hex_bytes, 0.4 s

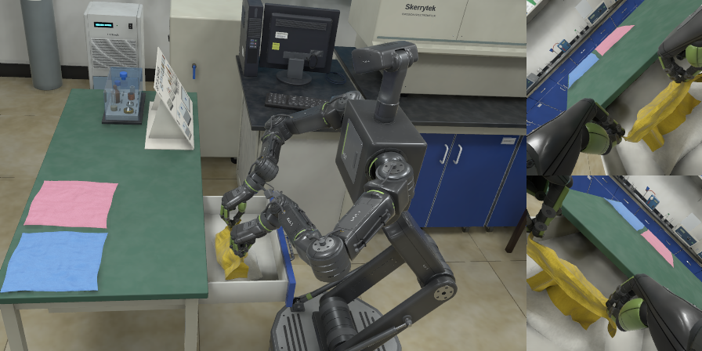R 1 1147 1449, -1 100 -1, -96 -1 -30, 0, tips 17 46 122, 23 56 126, 5 49 122, -10 43 56, -22 42 51. L 35 1109 1261, -3 100 1, 100 3 -4, 0, tips 14 -42 124, 26 -46 124, 7 -47 126, -10 -43 56, -22 -42 51. Base. Camera 1918, 5 55 84, 100 -9 0

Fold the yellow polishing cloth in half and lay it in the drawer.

83877385F8297FA800FFF8008008008008008008008008008008008008008008007F68CF8B97DE8137FFFFF800800800800800800800800800800800800800800800800800800
